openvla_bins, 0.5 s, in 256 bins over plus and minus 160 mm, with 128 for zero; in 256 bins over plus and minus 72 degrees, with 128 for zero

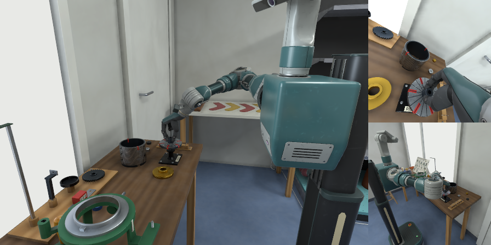R -63 73 992, 0 96 29, -87 -15 47, 12, tips 15 32 124, 24 57 125, 7 61 125, -10 43 56, -22 42 51. Base. Camera 469, 0 -96 -29

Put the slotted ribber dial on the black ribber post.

128 133 130 128 128 128 1 128 128 128 128 128 128 128 128 128 128 128 128 128 128 128 128 128 128
